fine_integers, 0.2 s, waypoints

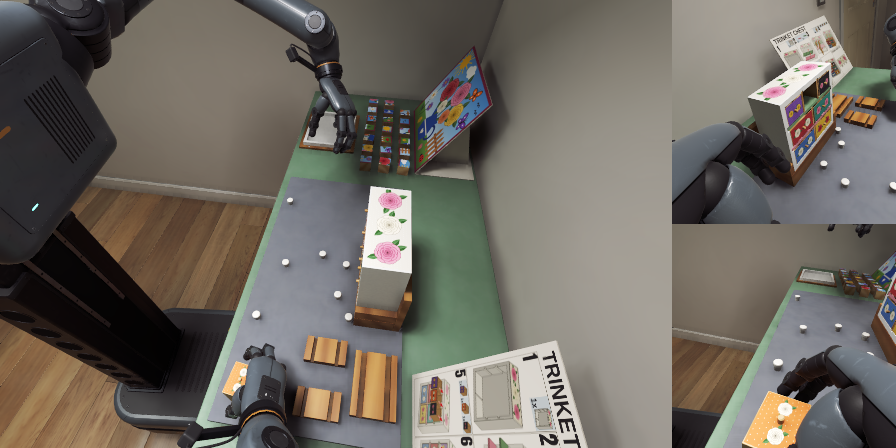R 384 -211 81, -48 11 -87, 22 98 0, 74, tips 17 1 124, 28 92 125, 6 92 125, -13 40 66. L 502 302 240, -27 -32 -91, -76 65 0, 74, tips 17 -2 123, 28 -92 125, 6 -92 125, -13 -40 66. Base. Camera 547 -357 719, -1 64 -77, 100 4 2
38413,-21130,8087,-2880,-26080,-774,7397,1709,117,12352,2765,9160,12497,560,9168,12477,-1313,4047,6650,50209,30213,24021,11408,-24884,2573,7399,1711,-160,12342,2768,-9184,12484,560,-9234,12478,-1310,-4015,6640,0,0,0

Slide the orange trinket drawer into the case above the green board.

38418,-21121,8090,-2882,-26090,-768,7039,1709,417,12352,2765,8960,12497,560,8868,12477,-1335,4061,6596,50202,30220,24019,11407,-24884,2575,7433,1714,-131,12340,2764,-9134,12476,560,-9187,12471,-1336,-4080,6581,0,0,2
